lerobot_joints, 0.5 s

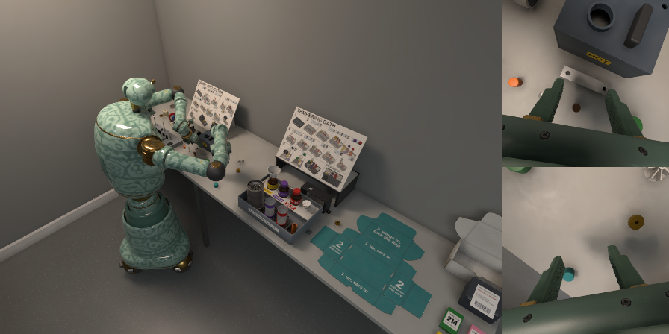R joints 89 52 -79 118 -135 117 130, 448 -224 902, -1 0 -100, 97 -25 -1, 59. L joints 103 11 -105 125 105 -123 4, 406 48 877, 45 19 -87, 44 -90 3, 56. Torso joints 252. Base. Camera -101 -1434 2008, 40 64 -65, 85 -52 0
{"right_j1.pos": 89.0, "right_j2.pos": 52.3, "right_j3.pos": -78.6, "right_j4.pos": 118.3, "right_j5.pos": -135.0, "right_j6.pos": 117.0, "right_j7.pos": 130.5, "right_grip.pos": 54, "left_j1.pos": 102.5, "left_j2.pos": 11.3, "left_j3.pos": -105.3, "left_j4.pos": 125.2, "left_j5.pos": 105.1, "left_j6.pos": -122.6, "left_j7.pos": 4.5, "left_grip.pos": 51, "t1.pos": 251.6, "forward.pos": 0.0, "left.pos": 0.0, "turn_left.pos": 0.0}

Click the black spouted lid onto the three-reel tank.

{"right_j1.pos": 84.8, "right_j2.pos": 49.8, "right_j3.pos": -80.2, "right_j4.pos": 114.4, "right_j5.pos": -137.5, "right_j6.pos": 111.8, "right_j7.pos": 130.0, "right_grip.pos": 54, "left_j1.pos": 101.3, "left_j2.pos": 44.8, "left_j3.pos": -97.1, "left_j4.pos": 139.4, "left_j5.pos": 107.5, "left_j6.pos": -115.2, "left_j7.pos": -15.7, "left_grip.pos": 51, "t1.pos": 252.1, "forward.pos": 0.0, "left.pos": 0.0, "turn_left.pos": 0.0}
